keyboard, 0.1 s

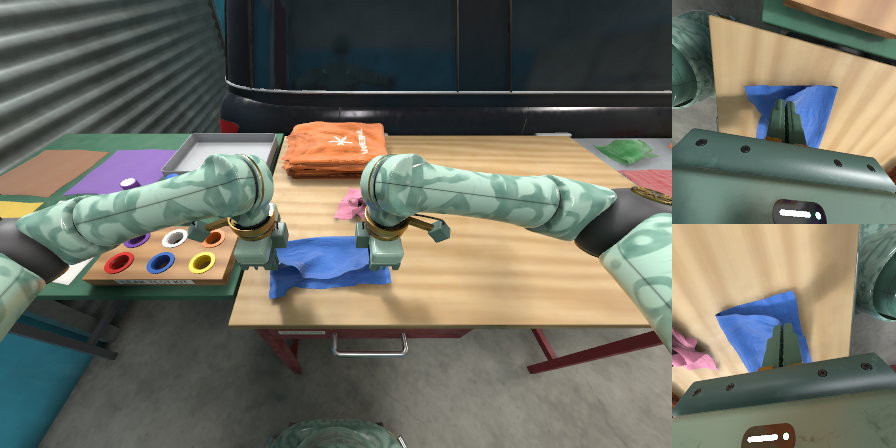R 79 398 243, 0 100 3, 0 3 -100, 2. L -130 397 243, 0 100 4, 0 -4 100, 2. Base. Head 0 49. Camera 1251, 0 75 66, 100 0 0

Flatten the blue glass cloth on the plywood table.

R> d2 r5 w4 x2 L> a1 r5 w4 x2
